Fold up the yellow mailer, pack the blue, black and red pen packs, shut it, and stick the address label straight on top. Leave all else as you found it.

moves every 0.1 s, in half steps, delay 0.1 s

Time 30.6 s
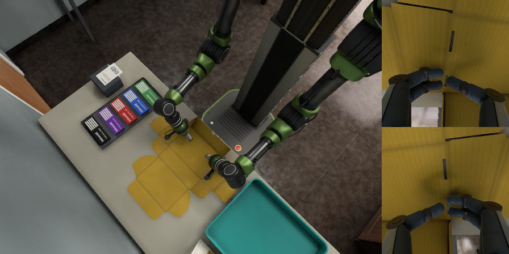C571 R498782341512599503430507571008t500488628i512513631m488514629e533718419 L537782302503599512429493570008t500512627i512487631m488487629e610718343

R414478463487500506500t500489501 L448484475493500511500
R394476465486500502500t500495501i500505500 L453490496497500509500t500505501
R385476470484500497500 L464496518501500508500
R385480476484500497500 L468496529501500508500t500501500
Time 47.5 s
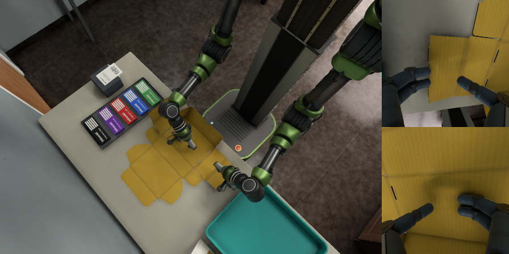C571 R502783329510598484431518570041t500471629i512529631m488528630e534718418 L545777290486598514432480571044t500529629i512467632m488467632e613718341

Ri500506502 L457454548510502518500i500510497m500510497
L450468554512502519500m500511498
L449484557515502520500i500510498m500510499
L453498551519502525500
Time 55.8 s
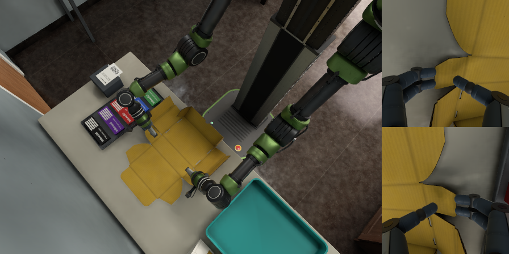C571 R458778342514598485432520571029t500478630i512524632m488524632e508708410 L513778285486598514432480570029t500522629i512476632m488476632e593709324

R539440464i500495498m500495498 L468442538m500505498
R547450455m500494498 L459452547i500505498
R553464449i500495498 L452464553m500505499
R556478446497500497500 L450478558503500501500i500504499m500504500
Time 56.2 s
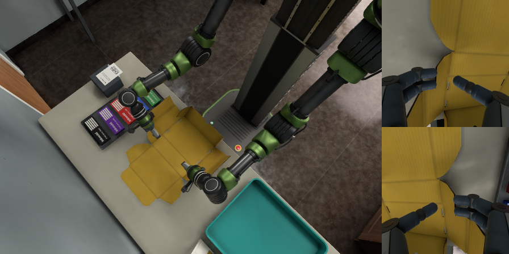C571 R463769337514598485432520571026t500478630i512521630m488521630e512709410 L508769290486598514432480571026t500522629i512479630m488479629e592710327

R558492445494500494500i500498500 L448490559506500504500i500502500
R555502449485500486500i500500501 L451502556515500514500i500500501
R550512452476500476500i500501502m500501502 L455512550524500524500i500499502m500499502
R544520461469500470500i500502502m500502502 L464520543533500531500i500498502m500498502
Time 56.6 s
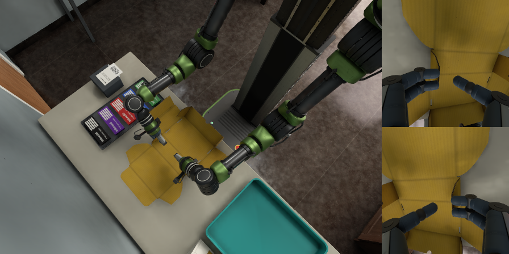C571 R471767328518597481433526570022t500478630i512518629m488517629e515710408 L500767299482597518433475570022t500522629i512482629m488483629e590709329

R536528467464500466500i500503503m500503503 L470528537536500534500i500497502m500497502
R527534474463500464500i500503502m500503502 L478534528537500536500m500496502
R520538483464500466500i500503501 L483538520536500534500
R513540489470500472500m500502500 L489540512530498528500m500497501
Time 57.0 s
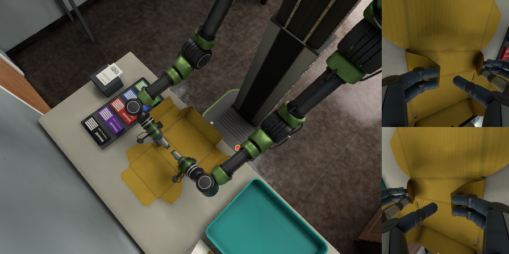C571 R477772323535587465440550562025t500478630i512520631m488520631e512709407 L494772305466587536440450563025t500522629i512480631m488480631e588708327

R508540493477502480500i500502500 L494542508522498522500i500499500
R505536496486502488500 L497536505513498515500
R504526499494500496500 L501526504506500504500
R501500504509500503500 L504500501495500491500
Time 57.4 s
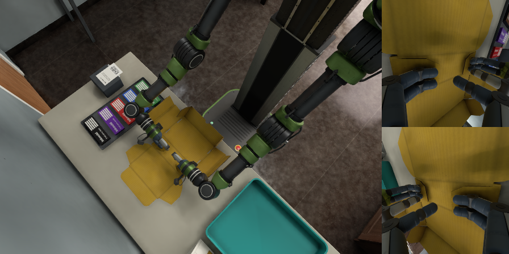C571 R478778321544577454447564556025t500478630i512520630m488520630e505704403 L493777306456577546446436556025t500522629i512480630m488480631e584704321

R501480508525498511500 L510480499488502477500m500497501
R493464517534498514500i500503501 L516464491483502466500
R485452524540498519500m500501500 L524452482479502463500i500498501
R481458531540498519500 L531458477479502461500m500500499
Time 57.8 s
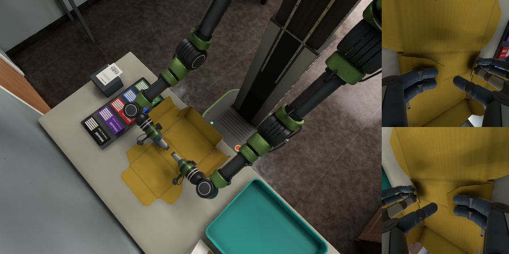C571 R477775322540585465443553562026t500478630i512522631m488521631e507706404 L494775305466585541440447560026t500522629i512479630m488478631e585705323

R476468535542498520500 L536470474478502459500i500499500
R471482535542496520500i500499500 L534484470478504459500m500501500
R471492533542494520500 L532492469478506459500m500501500
R473500528541494522500 L526500470477506461500i500501500
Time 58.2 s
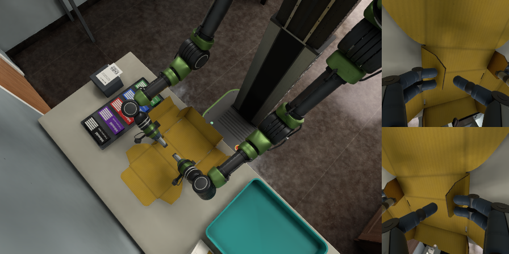C571 R473771328530594486437531571027t500478630i512522631m488521631e510707404 L500771300487594531431469566027t500522629i512478631m488478631e585706325

R476504524539492523500 L523504474475506462500
R477506520540492525500 L521506474473508462500
R478508518537492524500 L518506477474508464500
R485506513526494517500 L512504484481506475500
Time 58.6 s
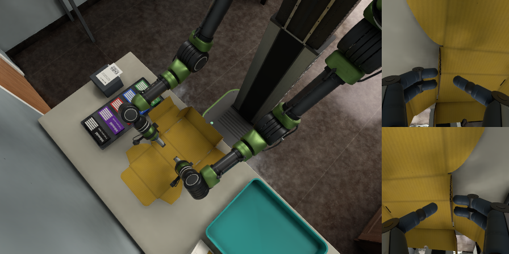C571 R468772333519598508432507573026t500478630i512521631m488521631e509705400 L504772296508598518430493571026t500522629i512479631m488479631e581703324

hold
hold
hold
R503498501501500502500
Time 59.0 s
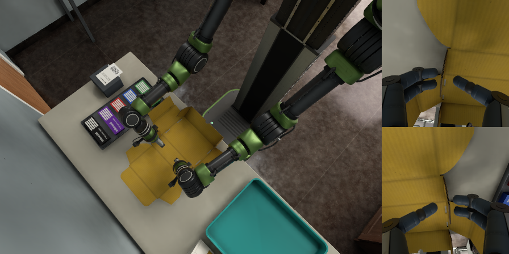C571 R466773334513598517430497571026t500478630i512521631m488521631e508703397 L505773294517598512431503572026t500522629i512479631m488479631e577701323

hold
hold
Rt500505500i500495500m500495500 Lt500495500i500505500m500505500
hold
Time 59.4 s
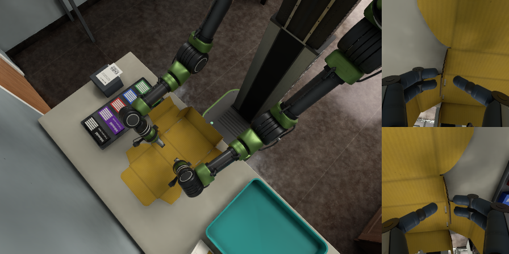C571 R466773334512598517430497571026t500478630i512521631m488521631e508703397 L505773294517598512431503572026t500522629i512479631m488479631e577701323

Rt500505500i500495500m500495500 L503498501t500495500i500505500m500505500
Rt500505500i500495500m500495500 Lt500495500i500505500m500505500
Rt500505500i500495500m500495500 Lt500495500i500505500m500505500
Rt500505500i500495500m500495500 Lt500495500i500505500m500505500
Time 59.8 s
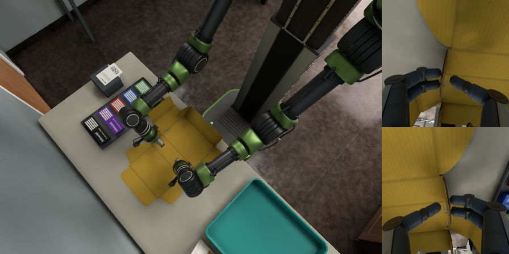C571 R466773334512598517430497571013t500485630i512515631m488515631e508703397 L505773294517598512431503572013t500515629i512486631m488485631e577701323

Rt500505500i500495500m500495500 Lt500495500i500505500m500505500
Rt500505500i500495500m500495500 Lt500495500i500505500m500505500
Rt500505500i500495500m500495500 Lt500495500i500505500m500505500
Rt500505500i500495500m500495500 Lt500495500i500505500m500505500
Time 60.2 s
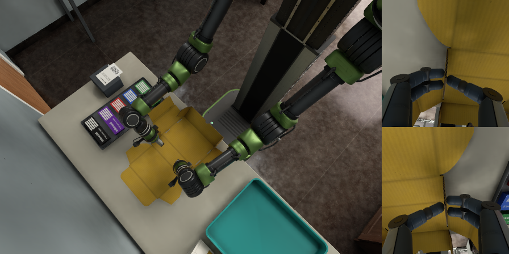C571 R466773334512598517430497571002t500491630i512509631m488509631e508703397 L505773294517598512431503572001t500509630i512491631m488491631e577701323

R505498503496500506500t500503497i500497498m500497498 L504498505495500504500t500497498i500503499m500502499
R511498507486500515500t500511491i500492494m500492494 L509498510485500513500t500490491i500508494m500508494
R516496512476500524500t500517485i500487490m500487490 L514496517476500524500t500483485i500514490m500513490
R520492517470500531500t500518485i500485490m500486491 L519492519470500531500t500482484i500515489m500515490
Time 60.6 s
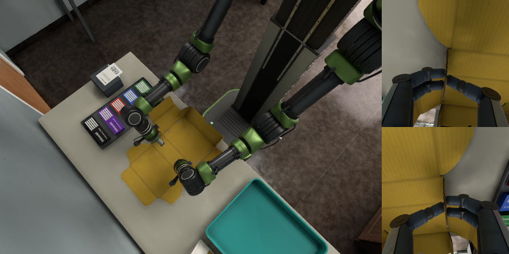C571 R467773334508599513430496572000t500493628i512508630m488507630e510705399 L505773294514599508431504572000t500507628i512493630m488493630e579703325

R523490520467500534500 L522492522467500536500t500482486i500515490
R525492519466500536500 L520492523466500536500t500483486
R525494519464500537500 L520496523466500536500
R525496517464500537500 L520496523464500537500
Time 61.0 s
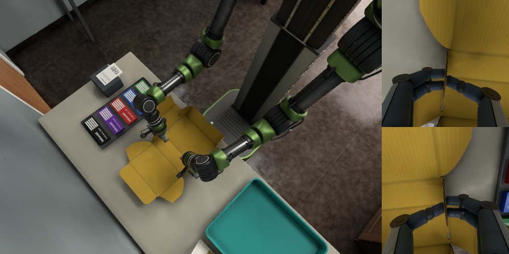C571 R469772337490599496431496572000t500493628i512508630m488508629e522714411 L508772297495599490430504572000t500507628i512493630m488492629e593713336

R525498519464500537500 L520498523464500539500
R525500519464500537500 L522500522464500539500
R526502521463500535500 L523502524466502538500
R526504521465500535500 L523504526467502536500
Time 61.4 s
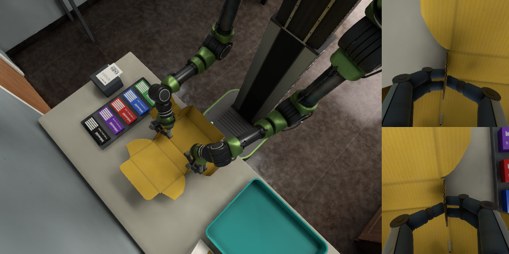C571 R472771339470593477432496573000t500493628i512508630m488508629e536719425 L510771299476593471429504571000t500507628i512493630m488492629e608718347

R529508524471500528500 L526508527474500530500
R532514527 L529514531
R535520529 L531520532
R535528529500498500500 L531526532
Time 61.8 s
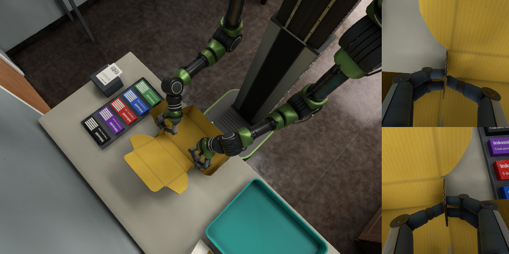C571 R476771343457583464433497574000t500493628i512508630m488508629e547720436 L514771303463583459429503570000t500507627i512492630m488492629e621720355

R534534527503498495500 L529534532503502497500t500484488i500516490
R531540526504498494500t500516488m500485491 L526538529
R526542523506498492500 L523542526506502494500
R522542516 L517540520508502493500
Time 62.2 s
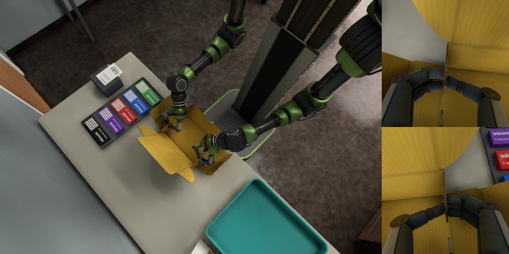C571 R480774347457583465433497574000t500494626i512509629m488508631e552719440 L518774307463583458429503570000t500506626i512491629m488492630e627720358

R516536510506498492500t500514491i500483490m500484489 L511536513
R510528505 Lt500485491m500516489
R504520501 L501520504
hold
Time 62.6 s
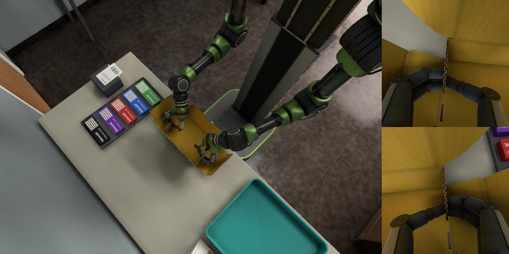C571 R483777349459585466432497574000t500495626i512509629m488509631e553719442 L521777309464585460429503570000t500505626i512491629m488492631e628720359

hold
Rt500513492m500483487 Lt500486491i500518490m500517487
hold
R501516497 L498516501
R502518499 L501518502
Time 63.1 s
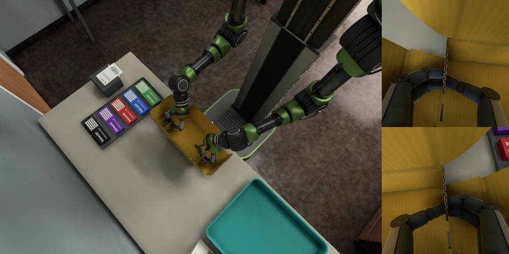C571 R483777349459585466432497574000t500495626i512509629m488508631e553719442 L521777310464585460429503570000t500505626i512491629m488492631e629720359

R504520499 L501522502
R504522499 L501522502
hold
R501516497 Lt500487492m500518486
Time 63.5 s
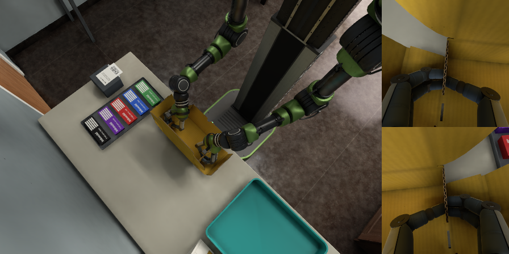C571 R483779350459585466432497574000t500495626i512509629m488508631e553719442 L521779310464585460429503570000t500505626i512491629m488492631e629720359

Rt500513493m500482486
hold
hold
Rt500507496i500491496m500490493
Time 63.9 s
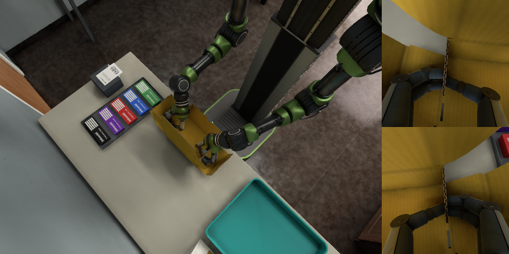C571 R483779350459585466432497574000t500494626i512509629m488508631e553719442 L522779310464585460429503570000t500505626i512491629m488492631e629720359

R501510497t500500499i500499500m500499500 L496512499
R501508497t500499500i500501500m500501500
R502502499t500498500i500502500m500503500
R505494503t500497500i500503500m500504500 Lt500487493m500518485
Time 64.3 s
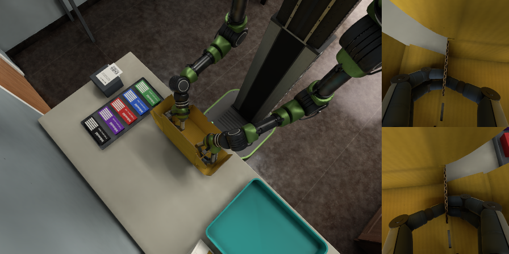C571 R484779350460585466432497573000t500493626i512511629m488510631e553719442 L521779310465585461429503570000t500505626i512491629m488492631e629720359

R509480508t500491501i500508500m500509499
R525448519t500481502i500519501m500516500
R540418531499500498500t500482502i500515501m500515499
R547414533498496486500i500509501m500510500
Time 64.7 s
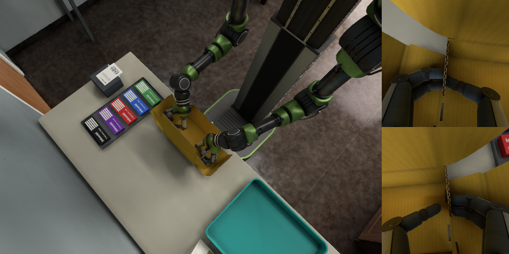C571 R486775351461586466432497573025t500480628i512523630m488521631e555719443 L521779310465585461429503571000t500505627i512491629m488492631e629720359

R545426528496490474500t500495501
R540440521494486462500t500498501 Li500517491m500519484
R539448517493484458500
R544454517494484456500
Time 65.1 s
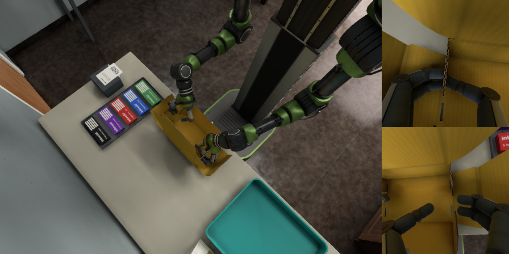C571 R493763356474589463429509570039t500472629i512528630m488527631e559718447 L521779310465585461429503571000t500506627i512492629m488492631e629720359

R549464522498484454500
R559476527506488454500
R562490528511492456500
R544516519510494467500
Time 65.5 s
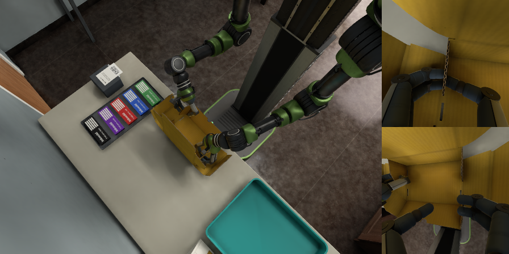C571 R502758359500592461428527564039t500471630i512528630m488528631e558719444 L521779310465585461429503571000t500506627i512492629m488492631e629720359

R518534505 Lt500488494m500519483
R491536486
R474524473501500497500
R464516466
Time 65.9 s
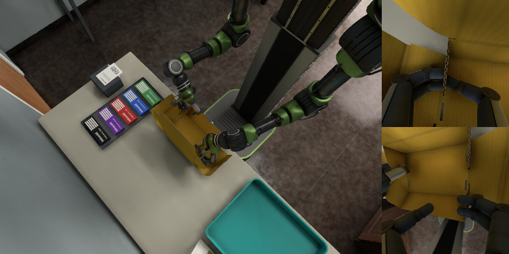C571 R505762360511593465430532564038t500471630i512528630m488526629e556719442 L521779310465585461429503571000t500506627i512492629m488492631e629720359

R462518462m500503502
R460524462m500504503
R463528464m500505503
R467530469m500505503
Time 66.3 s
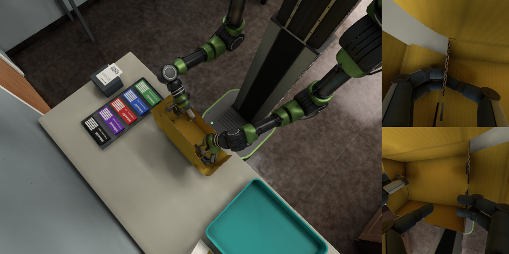C571 R499764354511593466430532564038t500471630i512528630m488525629e550720438 L521779310465585461429503571000t500506627i512492629m488492630e629720359

R473528475m500506503
R481524481m500506503
R487522487
R493522492 Li500516491m500519482
